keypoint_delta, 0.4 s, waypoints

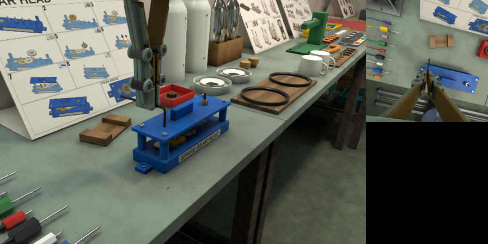R -51 197 524, 0 100 0, 50 0 86, 2. Base. Camera 331, 2 42 91, 100 -4 0

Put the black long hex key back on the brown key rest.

R498484506507500501493500498 B500500500
